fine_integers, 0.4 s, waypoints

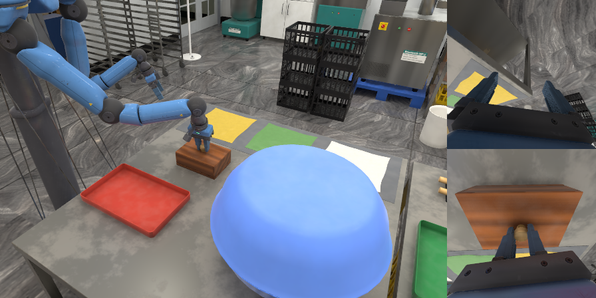R 652 -123 90, 7 20 -98, -94 34 0, 27. L 387 331 129, 37 6 -93, -17 98 0, 94. Base. Camera 749 -1204 846, -1 82 -58, 100 1 1
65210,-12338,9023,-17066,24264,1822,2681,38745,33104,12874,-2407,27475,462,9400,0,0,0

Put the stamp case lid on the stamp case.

65210,-12338,8623,-16943,24357,1825,0,38679,33101,12807,-2253,27590,441,9400,44,3,5
